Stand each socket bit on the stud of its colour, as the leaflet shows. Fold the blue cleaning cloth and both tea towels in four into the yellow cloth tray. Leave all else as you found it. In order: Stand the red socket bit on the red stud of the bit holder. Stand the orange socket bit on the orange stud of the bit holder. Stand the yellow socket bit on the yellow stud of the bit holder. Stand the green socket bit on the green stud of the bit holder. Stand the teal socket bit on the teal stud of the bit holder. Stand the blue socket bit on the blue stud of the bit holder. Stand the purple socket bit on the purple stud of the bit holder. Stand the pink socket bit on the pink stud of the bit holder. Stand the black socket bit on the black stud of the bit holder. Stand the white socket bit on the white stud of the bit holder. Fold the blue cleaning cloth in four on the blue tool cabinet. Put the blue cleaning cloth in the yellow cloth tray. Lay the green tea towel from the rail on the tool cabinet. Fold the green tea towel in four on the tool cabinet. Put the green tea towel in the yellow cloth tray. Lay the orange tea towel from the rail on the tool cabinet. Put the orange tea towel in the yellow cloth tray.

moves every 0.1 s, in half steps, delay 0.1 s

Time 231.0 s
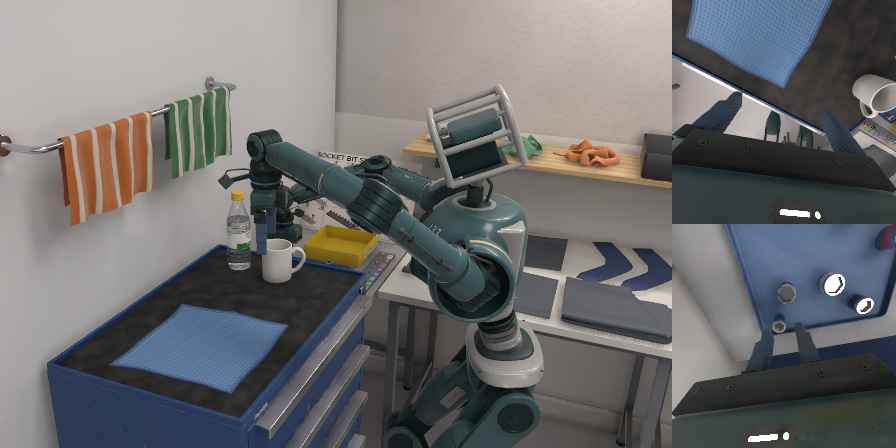C522 R464727733501600500594499465031e537652742 L468646592499600501507499600110e524606542

hold
hold
hold
hold
R500506500
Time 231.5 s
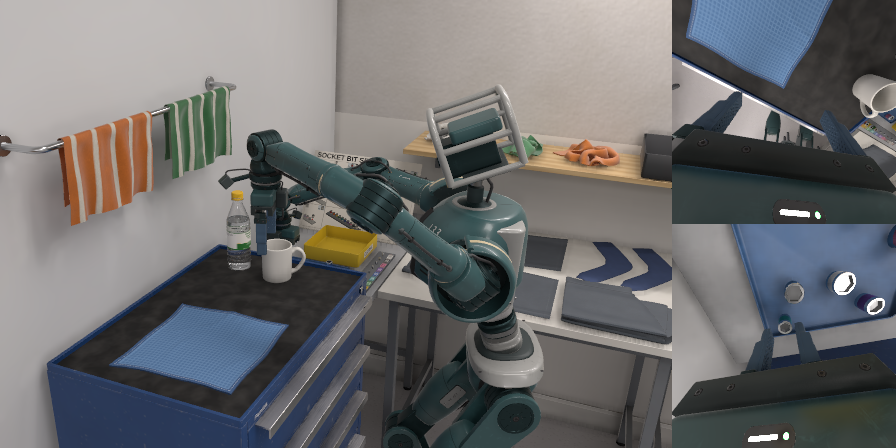C522 R463728734500600500594500465031e535653740 L468646592499600501507499600110e524606542

R499512498
R501520497
R501524497500502500500
R501526497
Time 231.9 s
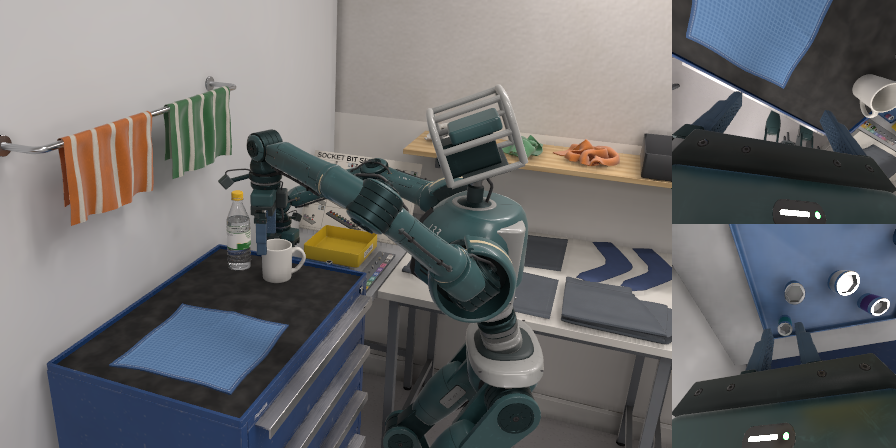C522 R463730734500600500594500465031e535654740 L468646592499600501507499600110e524606542

R500524500
R500520500
R500514500
R500508500
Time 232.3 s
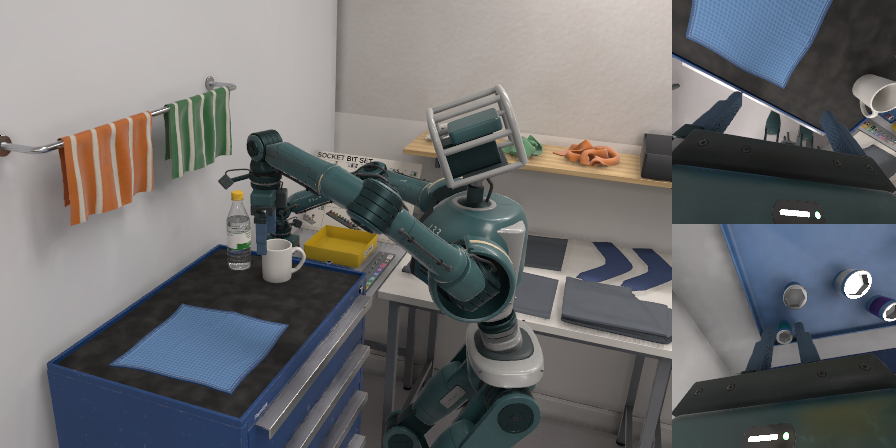C522 R463735733500600500593500464031e534656739 L468646592499600501507499600110e524606542

hold
hold
R500500500500500500469
hold
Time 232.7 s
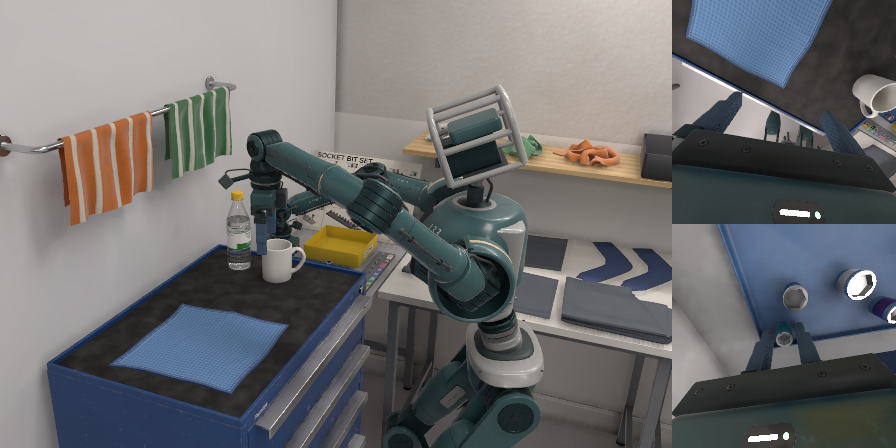C522 R463736733500600500593500464030e534657739 L468646592499600501507499600110e524606542

hold
hold
hold
hold
R500482500
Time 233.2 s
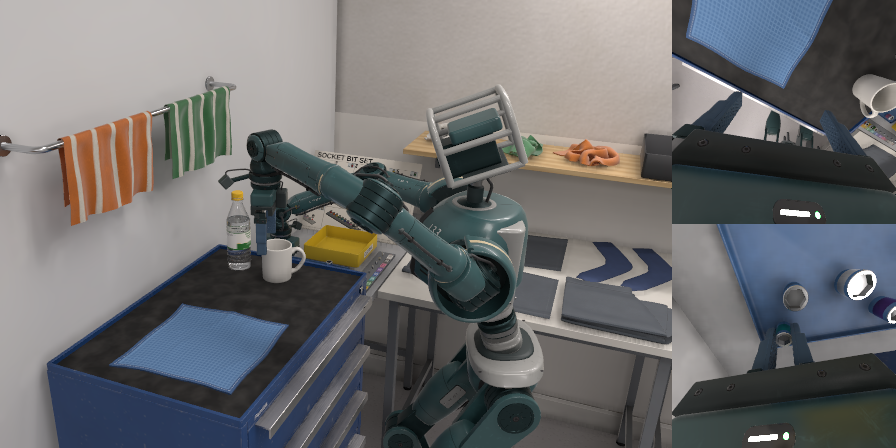C522 R463736733500600500593500464020e534657739 L468646592499600501507499600110e524606542

R503462501
R509446500500498500500
R521440498
R544456497
